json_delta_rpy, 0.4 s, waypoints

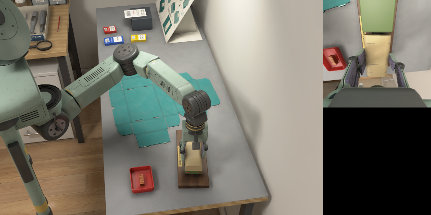R 643 -283 93, 0 0 -100, 88 -47 0, 57. Base. Camera 145 -1025 1183, 33 64 -69, 88 -47 -2

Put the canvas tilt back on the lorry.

{"arm": {"position": {"x": 0.1, "y": 0.0, "z": -1.4}, "rotation": {"roll": -0.2, "pitch": -0.1, "yaw": 0.1}, "grip": 0.59}, "base": {"forward": 0.2, "left": 0.0, "turn_left": 0.0}}
